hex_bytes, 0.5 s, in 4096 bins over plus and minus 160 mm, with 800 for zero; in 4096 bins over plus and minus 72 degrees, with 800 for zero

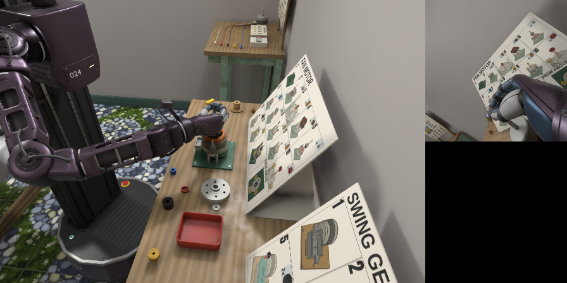R 19 396 643, 33 -1 94, 94 0 -33, 0, tips 11 22 106, 17 34 94, 4 36 93, -8 34 56, -18 33 50. Base. Camera 578, 0 63 78, 100 0 0

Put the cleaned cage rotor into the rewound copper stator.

7E3802817806883808FFF800800800800800800800800800800800800800800800800800800
